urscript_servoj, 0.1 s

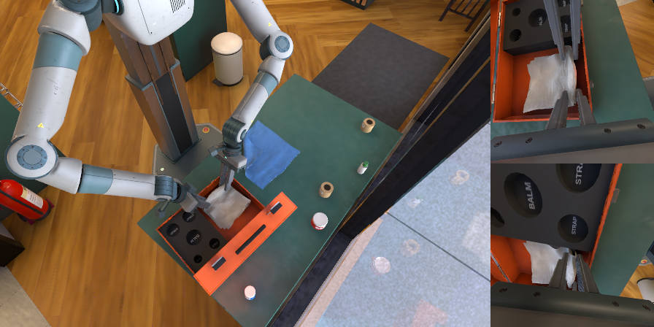R joints 58 60 -104 99 -105 29 -41, 512 -314 36, 18 38 -90, -98 16 -13, 20. L joints 55 1 -98 76 53 -51 -10, 522 -210 38, 10 -41 -91, -99 4 -13, 20. Torso joints 929. Base. Camera 920 -534 1103, -33 37 -87, 76 65 -1
servoj([1.0119, 1.0393, -1.8176, 1.7223, -1.8346, 0.5050, -0.7212]) # right
rq_move(215) # right
servoj([0.9636, 0.0157, -1.7032, 1.3334, 0.9300, -0.8820, -0.1763]) # left
rq_move(216) # left
set_torso([0.929])
set_base([0.000, 0.000, 0.0000])

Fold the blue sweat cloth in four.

servoj([1.0506, 1.0792, -1.8079, 1.7877, -1.8583, 0.5696, -0.6835]) # right
servoj([1.0172, 0.0442, -1.6875, 1.4233, 0.9668, -0.9630, -0.1551]) # left
set_base([0.000, 0.000, 0.0002])
